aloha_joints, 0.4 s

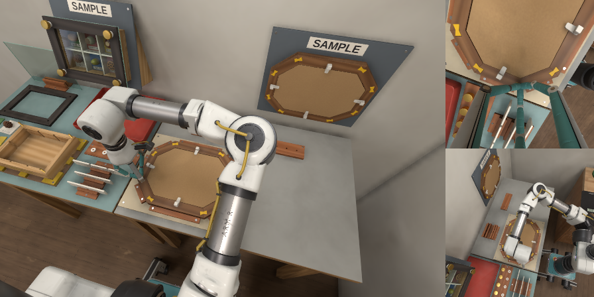R joints 129 9 -98 98 -67 84 93, 437 121 896, 0 0 -100, -99 12 0, 0, tips 0 -3 199, 4 4 199, -4 4 199. Torso joints 174. Base. Camera 186 -238 1583, 53 13 -84, 25 -97 1
[2.244, 0.164, -1.703, 1.715, -1.162, 1.465, 1.620, 0.00, 0.000, -0.003, 0.199, 0.004, 0.004, 0.199, -0.004, 0.004, 0.199, 0.174, 0.000, 0.000, 0.000]

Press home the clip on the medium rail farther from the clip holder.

[2.244, 0.175, -1.699, 1.584, -1.153, 1.525, 1.492, 0.00, 0.000, 0.001, 0.197, 0.000, 0.001, 0.197, 0.000, 0.001, 0.197, 0.174, 0.000, 0.000, 0.000]
